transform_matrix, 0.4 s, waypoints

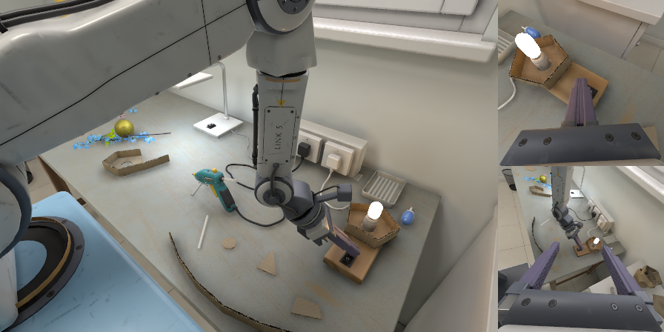R 539 -199 372, 49 71 -51, 86 -48 17, 80. L 719 -30 41, 42 -58 -70, -81 -59 0, 0. Camera 316 -80 510, 62 51 -59, 64 -77 0
right matrix: 0.127 0.863 0.489 0.539 0.522 -0.477 0.707 -0.199 0.844 0.165 -0.511 0.372; gripper: 0.080
left matrix: 0.409 -0.811 0.419 0.719 -0.563 -0.586 -0.583 -0.030 0.718 0.002 -0.696 0.041; gripper: 0.000

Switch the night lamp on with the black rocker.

right matrix: 0.127 0.863 0.488 0.539 0.522 -0.477 0.707 -0.199 0.844 0.165 -0.511 0.372
left matrix: 0.410 -0.810 0.419 0.704 -0.565 -0.586 -0.581 -0.010 0.716 0.001 -0.698 0.104; gripper: 0.068
